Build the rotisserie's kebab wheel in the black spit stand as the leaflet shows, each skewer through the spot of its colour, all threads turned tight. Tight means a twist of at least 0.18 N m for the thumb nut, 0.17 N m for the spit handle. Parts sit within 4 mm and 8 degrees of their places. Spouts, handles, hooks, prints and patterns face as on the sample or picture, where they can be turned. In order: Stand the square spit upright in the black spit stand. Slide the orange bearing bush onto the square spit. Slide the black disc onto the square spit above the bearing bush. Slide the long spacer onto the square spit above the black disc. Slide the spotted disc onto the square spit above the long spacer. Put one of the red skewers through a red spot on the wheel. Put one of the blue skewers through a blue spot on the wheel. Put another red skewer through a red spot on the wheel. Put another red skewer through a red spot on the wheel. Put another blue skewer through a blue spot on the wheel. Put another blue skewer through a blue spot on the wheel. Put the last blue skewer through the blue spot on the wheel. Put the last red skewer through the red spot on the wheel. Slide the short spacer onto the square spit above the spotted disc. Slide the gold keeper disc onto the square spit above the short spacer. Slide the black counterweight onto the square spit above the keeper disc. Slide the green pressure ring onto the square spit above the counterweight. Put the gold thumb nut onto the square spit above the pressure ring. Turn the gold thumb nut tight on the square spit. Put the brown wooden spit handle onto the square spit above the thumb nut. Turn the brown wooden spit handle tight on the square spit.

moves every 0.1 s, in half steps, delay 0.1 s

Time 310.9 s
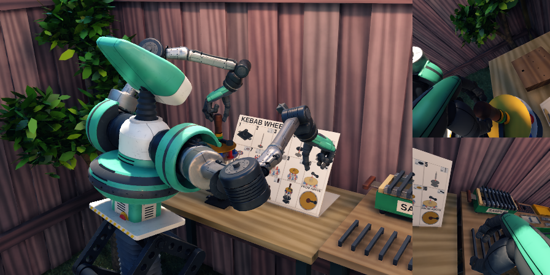C521 R577641564493598516592500539034t515522624i524571626m506571626r490540566l478539559e517609473 L504628648499600500593501462030t515476624i523431625m507431625r490460566l479461559e448565649

L499500502500564500500t500501500i501500500m500505500e476486501
L500500500500592500500t500496499i500501499m500501499
L500500500500608500500t500489498i499504499m500502499r500500498l500500498
L500500500500610500500t501482495i499507498m499505497r500500497e442500550
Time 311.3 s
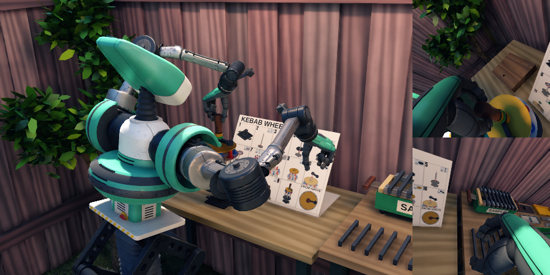C521 R577641564493598516592500539034t515522624i524571626m506571626r490540566l478539559e517609473 L504628649500600500556500417028t516475624i524432625m507432625r490460566l479461559e441563652

L500498500500610500500i499508498m499507497l501500497
L499500502501610498500t500483495i499509498m500508497r500500497
L500498500501610498500t500484496r500500497l501499498
L498498499500610500500r500500497l500500498e425552583
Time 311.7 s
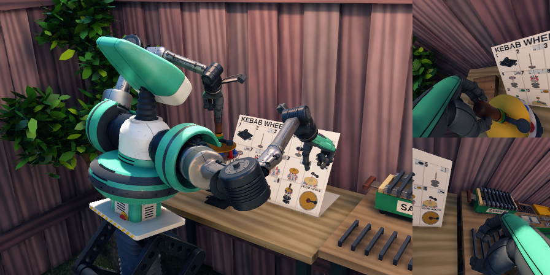C521 R577641564493598516592500539034t515522624i524571626m506571626r490540566l478539559e517609473 L505629648500600501480501402026t516474624i524433625m506433625r490460562l479460556e426566665

L500498500500610500500m500508498r500500497l500500498
L499500502500610500500
L500500500500610500500r500499497l500499498
L498500499498610499500e432574549
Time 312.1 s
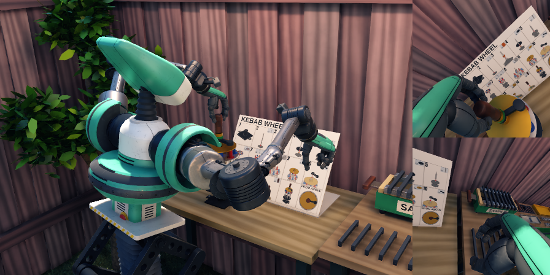C521 R577641564493598516592500539034t515522624i524571626m506571626r490540566l478539559e517609473 L505629648500600501416500446026t516474624i524433625m506433625r491460559l479460553e411581681

L500500500498610499500
L500500500498610499500r499499499l500499498
L499500502500610500500
L499500502500610500500e515548521
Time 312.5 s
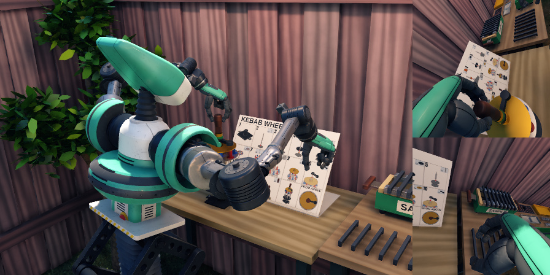C521 R577641564493598516592500539034t515522624i524571626m506571626r490540566l478539559e517609473 L504629648500600501402500521026t516474624i524433625m506433625r490458557l478459551e405595688

L500500500499612502500r500499499
L501500498499612502500
L501500498497612501500e580528505
L500500500498610499500
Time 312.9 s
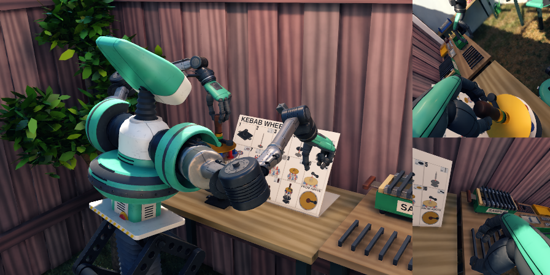C521 R577641564493598516592500539034t515522624i524571626m506571626r490540566l478539559e517608473 L504628648500600500446500584026t516474624i524433625m506433625r490458556l478459551e416602690

L500500500500598500500e585510490
L499500497500582500500
L499500497499550502500
hold
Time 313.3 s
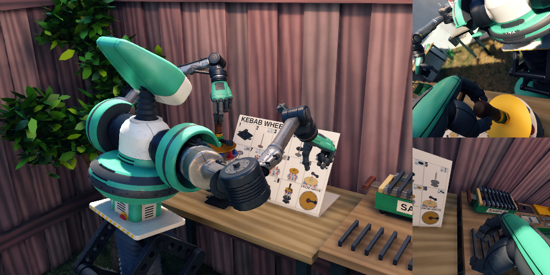C521 R577641564493598516592500539034t515522624i524571626m506571626r490540566l478539559e517609473 L504628648500600499501501600026t516474624i524433625m506433625r490458556l478459551e431604688

L498500499502502501500
hold
hold
L500500500500492500500t499488497i499506498m500506498
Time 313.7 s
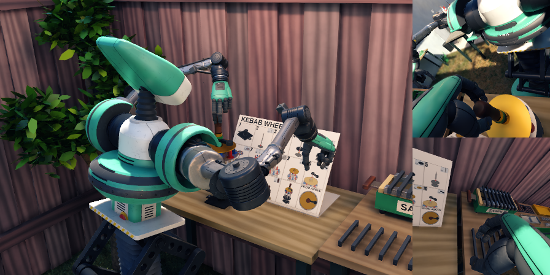C521 R577641564493598516592500539034t515522624i524571626m506571626r490540566l478539559e517609473 L504628648500600500501500600026t515474624i524433625m506433625r490458556l478459551e431604688

L500498500500480500500t500496499i500502499m500502499
L500498500500444500500t500501500i500499500m500499500e451492511
L500500500500410500500t501501500i500498500m500499500
L498500499500390500500t501501500i500498500m500498500e403478507
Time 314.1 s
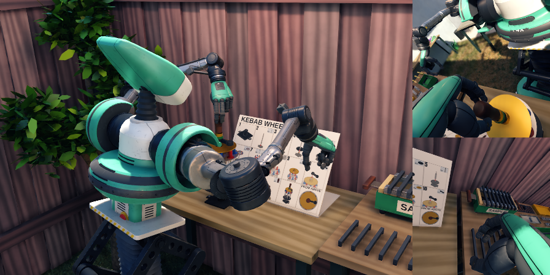C521 R577641564493598516592500539034t515522624i524571626m506571626r490540566l478539559e517608473 L505628648500600500465499594029t514476624i524432625m506432625r490458556l478459551e422603690

L498498499500386500500t501502500i500497500m500498500
L500498500501386498500t501504500i500496500m500495500r500501501l500501501
L503498499501388498500r500503503l501503503e441462486
L501498498501388498500t500502500i499497500r500501506l500502505
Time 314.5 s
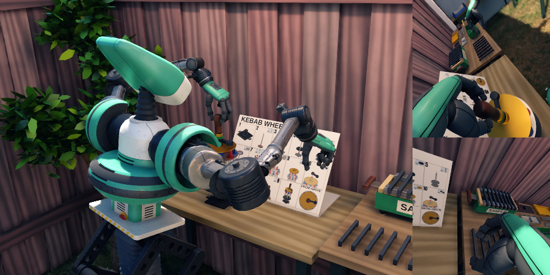C521 R577641564493598516592500539034t515522624i524571626m506571626r490540566l478539559e517609473 L504629648500600500408500540037t515479624i524428625m506427625r490459557l478460552e406596688

L501498498500386500500r500501505e489440474
L500498500500386500500l500500502
L500498500500386500500r500500502l500499503e535424460
L502500501502386501500r500500502
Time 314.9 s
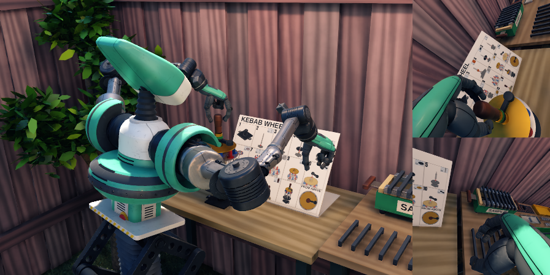C521 R577641564493598516592500539034t515522624i524571626m506571626r490540566l478539559e517609473 L504629648500600499408500461039t515480624i523426625m506426625r490460563l478461556e408583682

L502500501502386501500r500500502e572420440
L502498501502386501500r500500502l501500501
L500498500502386501500r500500502
L498500499501386503500l501500501e589456430
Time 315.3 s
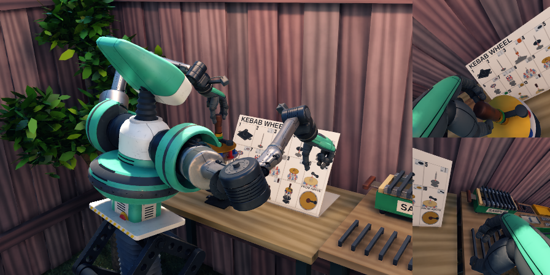C521 R577641564493598516592500539034t515522624i524571626m506571626r490540566l478539559e517609473 L505629648501600500464500407039t515480624i523426625m506426625r490460565l479460558e423570670

L500500500501386503500l500501501
L500498500501386503500
L498500499501386503500e575498450
L498500499499388502500
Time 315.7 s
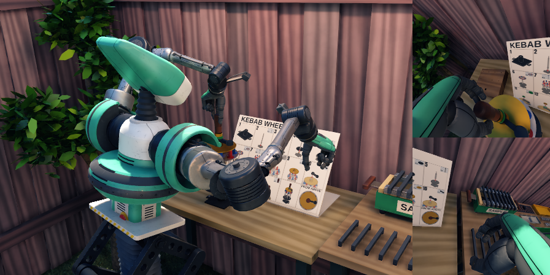C521 R577641564493598516592500539034t515522624i524571626m506571626r490540566l478539559e517609473 L504628649500600501544501410039t515480624i523426625m506426625r490460566l478461559e439566658

L500500500499390502500
L500500500499402502500e540512479
L498500499500418500500e524488456
L498500499500452500500e508480456
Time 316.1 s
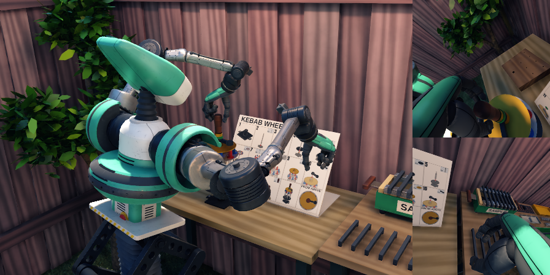C521 R577641564493598516592500539034t515522624i524571626m506571626r490540566l478539559e517609473 L504629649499600500592501461039t515480624i523426625m506426625r490460566l478461560e448567652

L500498500501482498500
L498498499500498500500
L499500502
Lt500497500i500502500m500503500
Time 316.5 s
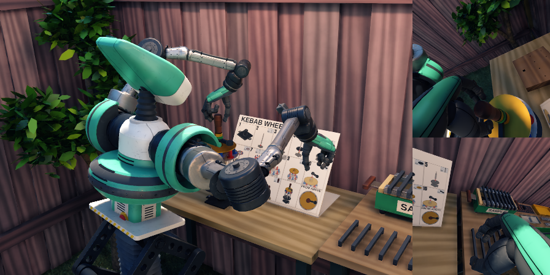C521 R577641564493598516592500539034t515522624i524571626m506571626r490540566l478539559e517609473 L504628649500600501595501468039t515480624i523426625m506426625r490460566l478461560e448565649

L500500500500504500500t500495500i500504500m500505500
L500498500500508500500m500505500
L500498500500518500500t500496500i500504500m500505500
L498498499500534500500t499501500i500504500m500505500
